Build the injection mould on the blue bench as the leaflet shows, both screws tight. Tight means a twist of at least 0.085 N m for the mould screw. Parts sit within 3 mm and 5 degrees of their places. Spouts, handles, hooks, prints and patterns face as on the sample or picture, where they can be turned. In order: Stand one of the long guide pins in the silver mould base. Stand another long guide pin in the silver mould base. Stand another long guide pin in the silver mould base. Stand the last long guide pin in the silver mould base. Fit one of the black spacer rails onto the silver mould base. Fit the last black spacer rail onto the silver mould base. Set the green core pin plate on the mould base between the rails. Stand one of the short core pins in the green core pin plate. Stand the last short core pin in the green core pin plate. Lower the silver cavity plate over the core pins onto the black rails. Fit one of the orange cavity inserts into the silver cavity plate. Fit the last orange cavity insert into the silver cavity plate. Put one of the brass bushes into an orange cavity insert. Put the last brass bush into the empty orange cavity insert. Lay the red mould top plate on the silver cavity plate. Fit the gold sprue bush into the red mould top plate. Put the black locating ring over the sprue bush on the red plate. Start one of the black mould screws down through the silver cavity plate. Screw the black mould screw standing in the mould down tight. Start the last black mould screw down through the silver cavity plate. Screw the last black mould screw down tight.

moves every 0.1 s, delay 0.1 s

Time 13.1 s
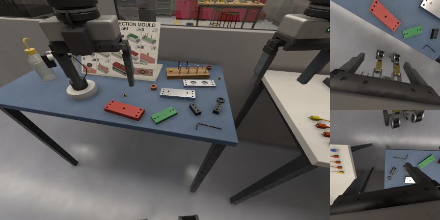C545 R568546316500600500400500494110e612491259 L465546314500600500600500506110e401503282

hold
L497500499
L492499497500499500500
L483499494500497500500
L475498491500495500500
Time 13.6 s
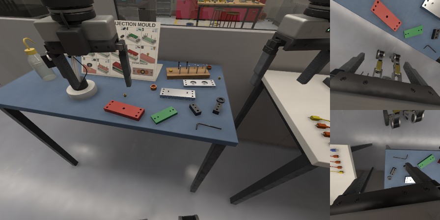C545 R568546316500600500400500494110e612491259 L463546313500600500600500507110e400503281

L467498489500494500500
L461497487500493500500
L457497485500493500500
L457497485500493500500e473510467
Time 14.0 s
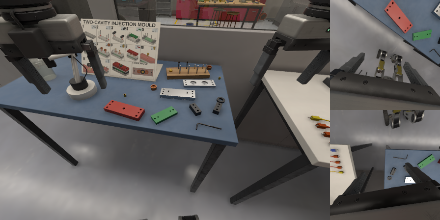C545 R568546316500600500400500494110e612491259 L448545309500600500599500517110e390506273

L463502487500493500500e478510470
L472510490499495501500e484511478
L483514494499497501500
L493513498
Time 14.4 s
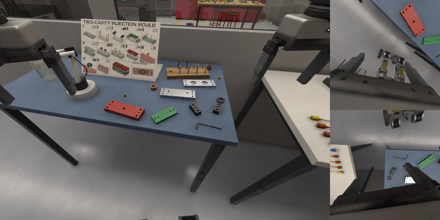C545 R568546316500600500400500494110e612491259 L433547303500600500597500525110e380511260

L498508500
L500503500
hold
hold
B500500498
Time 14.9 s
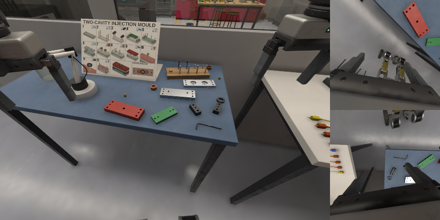C545 R568546316500600500400500494110e612491259 L432550303500600500597500526110e378513259

B500500490
B500500479
B500500476
B500500485
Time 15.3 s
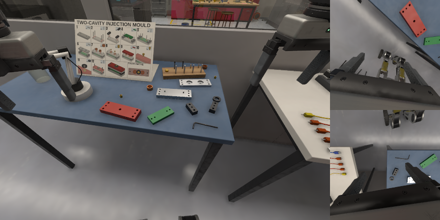C545 R568546316500600500400500494110e612491261 L432550303500600500597500525110e378513258

B506500501
B518500518
B533501533
R499501503 L499502502 B546502545
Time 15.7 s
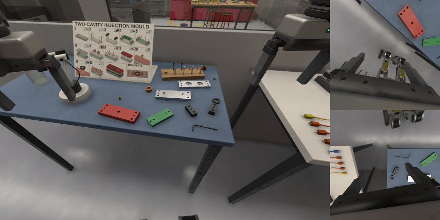C545 R568546316500600501400500494110e613491257 L432550303500600500597500526110e379513259

B555503553
B560503558
R499501501 B559503558
B555503554
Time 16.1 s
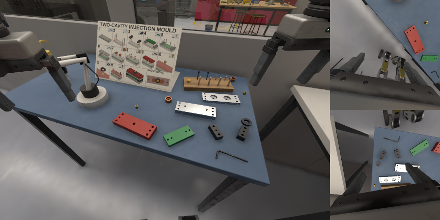C545 R567546316500600500400500494110e613491254 L432550303500600500597500526110e379513258

B546502546
B535501534
R501499498 B520501520
hold
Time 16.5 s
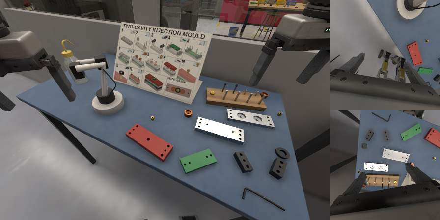C545 R567546316500600500400500494110e613491257 L432550303500600500597500525110e379513258

R501499497 L501499499
L501499499
hold
hold
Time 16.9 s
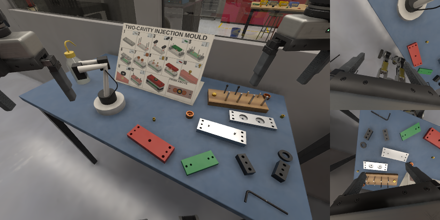C545 R568546316500600500400500494110e612491260 L432550303500600500597500525110e378513259

hold
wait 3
R501500500500501500500
R504500500500503500500
R507499500501506501500
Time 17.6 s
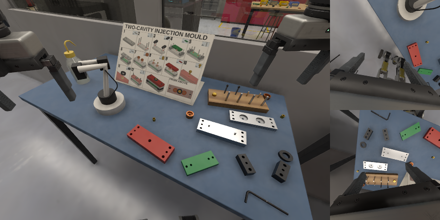C545 R568546316500600500400500495110e612491259 L432550303500600500597500526110e378513259

R509498500501508501500
R511499500501510501500e504501491
R514499500501513502500e505501488
R517499499501516503500e507504486
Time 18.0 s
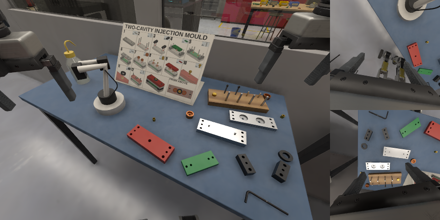C545 R571546316499600501400499506110e614492257 L432550303500600500597500526110e378513259

R519500498501518503500e508506486
R520501498501519503500e509508485
R520501498501521504500e510510484
R521503497501523505500e510512483
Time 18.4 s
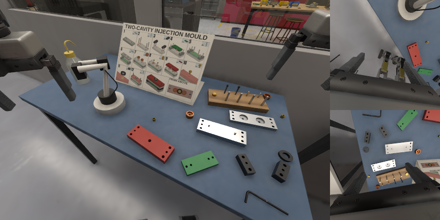C545 R579545315495600504405494531110e618495251 L432550303500600500597500526110e378513259

R521505497500524507500e510514483
R520507496499524508500e510516484
R518509496498525508500e510518485
R516512497498526509500e510520487
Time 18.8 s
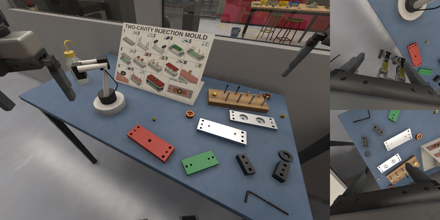C545 R588547314486599507423485562110e622501243 L432550303500600500597500526110e378513259

R513514498497526510500e509522489
R510516498496526510500e508523492
R506517499494525511500e508526495
R501518501493524511500e507527499
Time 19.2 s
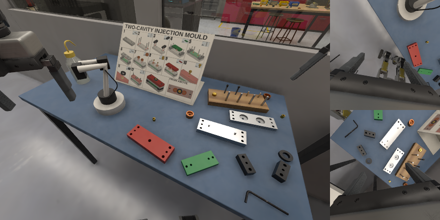C545 R594553313475596510455479587110e626511238 L432550303500600500597500526110e378513259

R497520503492523511500e505526503
R492520505491522511500e504527507
R488519507490520511500e503526511
R484519508489519510500e502524513
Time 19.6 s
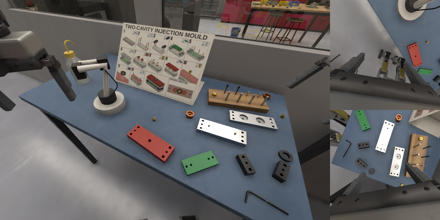C545 R593561314463592510491486599110e629522239 L432550303500600500597500526110e378513259

R480517509488518509500
R477515510488516507500e498521520
R475514511488515505500e497515522 Le501497500
R473512511488514503500e496510524
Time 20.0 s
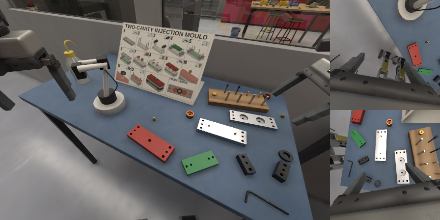C545 R585569318453588506518503598110e629532246 L432550303500600500597500525110e378513259

R471509512487514502500e494507528 Le501499500
R471507512487513500500e493503529
R475505510488512498500e492499527
R477504509489512496500e491494526 Le500503501
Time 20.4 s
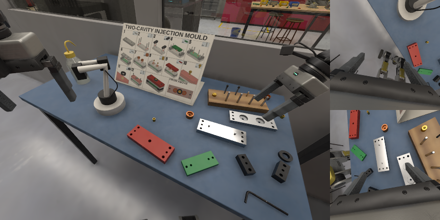C545 R573573323451587499537522590110e626536257 L432550303500600500597500526110e378513259

R479502509490512494500e491491525
R482500509492512492500e490488523 Le500501500
R486500508493512491500e489485521
R489499508494512490500e489483519
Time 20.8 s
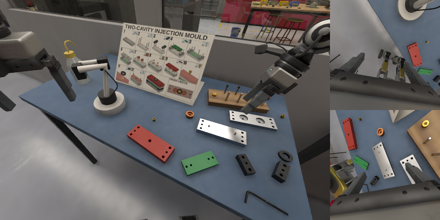C545 R564574327458590494554531578110e622532268 L432550303500600500597500526110e378513259

R492498508495512490500e489481517
R496497507496512489500e490479513
R499495507497512489500e490478511
R502494507498512489500e490480510
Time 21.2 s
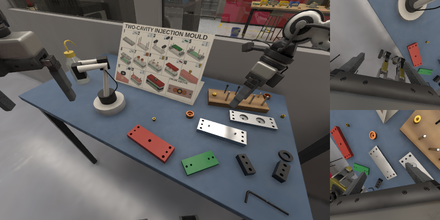C545 R560573330471595493571527565110e618524275 L432550303500600500597500526110e379513259

R504494507499512490500e491481507
R505494506500512490500e492480504
R506494506501511491500e493481502
R506494505501510492500e493483502
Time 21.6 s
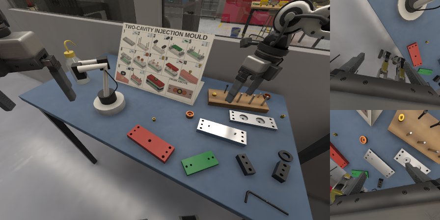C545 R562571333485599495585516550110e614515278 L432550303500600500597500526110e378513259

R507494505501509493500e494486501
R507494504502508494500e495488500
R506494503502507495500e496490500
R505495502501505496500e496491500
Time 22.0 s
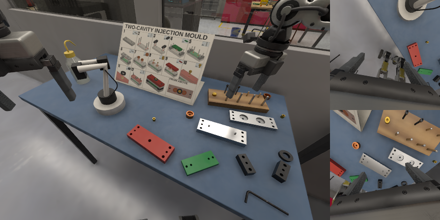C545 R565568335495600498593505537110e611509279 L432550303500600500597500526110e378513259

R504497502501504497500
R502498502501503498500
R501499501500501499500
hold
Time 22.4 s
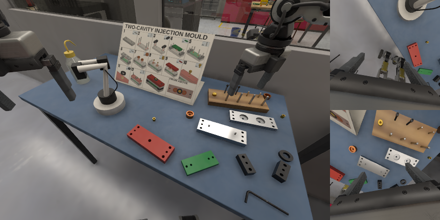C545 R566566336500600500595500531110e610506278 L432550303500600500597500526110e378513259

hold
R500502505500500500492
R501504512500500500460
R502507522500500500460
